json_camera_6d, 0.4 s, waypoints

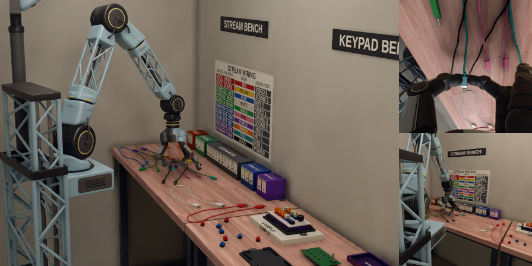R -113 149 2727, 2 99 13, 100 -3 9, 8, tips 0 -18 159, 30 115 165, 0 13 161, -30 108 169. Base. Camera 818, 1 -97 -23
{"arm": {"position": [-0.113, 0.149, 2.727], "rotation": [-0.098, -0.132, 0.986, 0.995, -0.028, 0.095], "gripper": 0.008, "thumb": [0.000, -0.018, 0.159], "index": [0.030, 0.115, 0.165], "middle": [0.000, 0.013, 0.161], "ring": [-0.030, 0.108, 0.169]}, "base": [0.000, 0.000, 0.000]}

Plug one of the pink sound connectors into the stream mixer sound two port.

{"arm": {"position": [-0.181, 0.176, 2.743], "rotation": [0.170, -0.127, 0.977, 0.985, 0.044, -0.165], "gripper": 0.000, "thumb": [0.000, -0.005, 0.151], "index": [0.030, 0.106, 0.171], "middle": [0.000, -0.007, 0.148], "ring": [-0.030, 0.104, 0.172]}, "base": [0.000, 0.000, 0.000]}
